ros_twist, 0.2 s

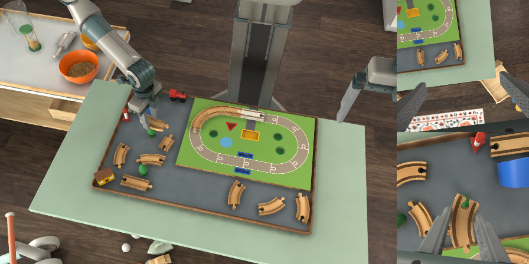R 467 -336 109, 0 -1 -100, -95 32 0, 40. L 648 280 550, 0 0 -100, 0 100 0, 128. Base. Camera 1173 9 1203, -53 -12 -84, -22 98 -1

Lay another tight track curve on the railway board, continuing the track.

right_twist: {linear: {x: -0.047, y: 0.264, z: -0.019}, angular: {x: 0.00, y: -0.02, z: -1.53}}
right_gripper: {position: 0.000}
left_twist: {linear: {x: -0.002, y: 0.001, z: 0.001}, angular: {x: 0.00, y: 0.00, z: 0.00}}
left_gripper: {position: 0.128}
cmd_vel: {linear: {x: 0.000, y: 0.000}, angular: {z: 0.00}}
